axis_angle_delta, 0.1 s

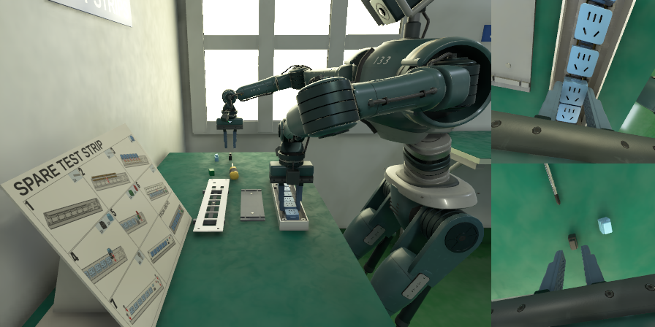R 525 -467 65, 0 0 -100, 100 4 0, 26. L 337 85 33, 0 0 -100, -100 0 0, 33. Base. Camera 453 887 402, 0 -96 -30, -100 0 0

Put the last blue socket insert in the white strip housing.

right position: 0.0 0.0 0.0
left position: -0.1 0.0 -0.1; gripper: 0.0
base: 0.0 0.0 0.0
